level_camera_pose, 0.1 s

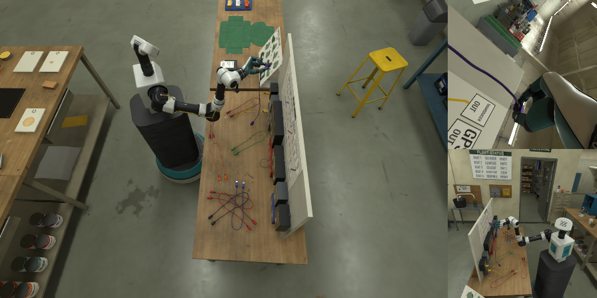R 186 958 1016, 99 -9 -5, 5 0 100, 5, tips 17 32 124, 17 58 126, 7 46 62, -10 43 55, -22 42 50. Base. Camera 1562, -4 88 47, 100 5 0
R546740504599491495505500600005t500500500i500500500m500500500r500500500l500500500 B500500500

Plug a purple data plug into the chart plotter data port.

R547740504599491495505500600000t502516495i502484494l501499501
